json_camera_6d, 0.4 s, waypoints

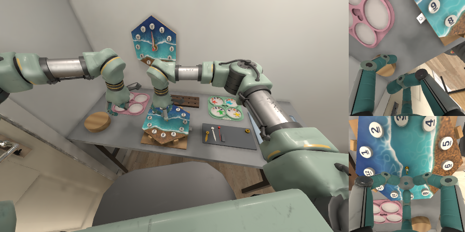R -55 -6 610, 0 65 76, -70 54 -46, 29, tips 0 -23 133, 19 11 133, -19 11 133. L -248 -26 558, -18 58 79, 91 40 -9, 46, tips 0 -28 102, 28 -16 147, -28 -16 147. Base. Camera 558, 0 -65 -76
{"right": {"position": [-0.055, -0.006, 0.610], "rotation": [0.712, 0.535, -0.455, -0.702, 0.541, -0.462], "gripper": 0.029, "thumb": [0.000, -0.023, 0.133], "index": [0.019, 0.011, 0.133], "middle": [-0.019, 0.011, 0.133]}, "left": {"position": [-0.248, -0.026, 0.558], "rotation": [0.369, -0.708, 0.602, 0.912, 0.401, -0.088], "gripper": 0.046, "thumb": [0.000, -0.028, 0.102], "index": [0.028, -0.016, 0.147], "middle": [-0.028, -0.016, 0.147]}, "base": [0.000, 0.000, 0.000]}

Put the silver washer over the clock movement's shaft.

{"right": {"position": [-0.043, 0.001, 0.611], "rotation": [0.712, 0.536, -0.454, -0.702, 0.541, -0.463], "gripper": 0.014, "thumb": [0.000, -0.021, 0.132], "index": [0.013, 0.008, 0.130], "middle": [-0.014, 0.008, 0.130]}, "left": {"position": [-0.248, -0.026, 0.558], "rotation": [0.369, -0.708, 0.602, 0.912, 0.401, -0.088], "gripper": 0.046, "thumb": [0.000, -0.028, 0.102], "index": [0.027, -0.016, 0.147], "middle": [-0.028, -0.017, 0.147]}, "base": [0.000, 0.000, 0.000]}
